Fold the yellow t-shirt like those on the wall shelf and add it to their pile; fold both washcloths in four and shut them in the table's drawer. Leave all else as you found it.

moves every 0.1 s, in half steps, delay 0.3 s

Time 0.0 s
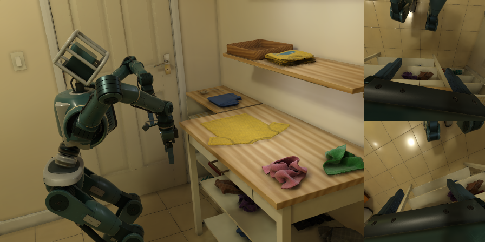C519 R471664615500600500483500599110e431572563 L446654705500600500483500599110e419592776

hold
E500490
E501465
E501432
E502404
E502393
E502403
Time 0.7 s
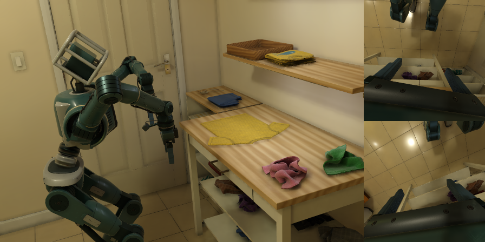C519 R471664615500600500483500599110e431572563 L446654705500600500483500599110e419592776

E501430
hold
hold
hold
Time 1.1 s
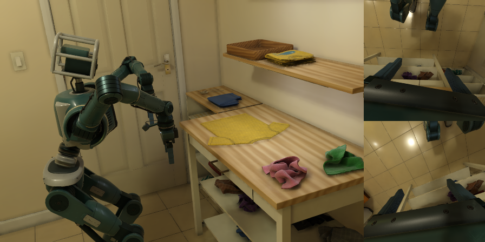C519 R471664615500600500483500599110e431572563 L446654705500600500483500599110e419592776

hold
hold
hold
hold
R500498500 L500498500
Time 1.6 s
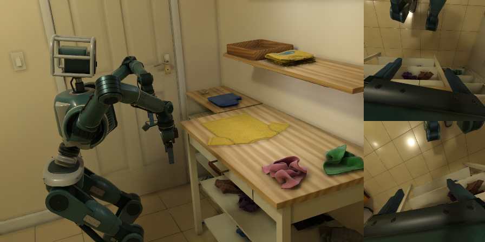C519 R471664615500600500483500599110e431572563 L446654705500600500483500599110e419592776

R500490500e500490500 L500490500e500490500
R500480500e500480500 L500480500e500480500
R500472500e502470500 L500472500e500470500
R500464500e502462500 L500464500e500464500
R500456500e500458500 L500456500e500458500
R500450500e496456499 L500450500e498454500
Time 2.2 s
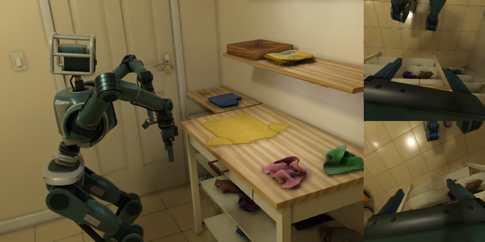C519 R471660615500600500483500599110e431570563 L446651705500600500483500599110e419590776

R500448500e494456499 L500448500e498454500
R500454500e498458500 L500454500e500458500
R500460500e500460500 L500458500e500460500
R500462500e502462500 L500462500e500460500
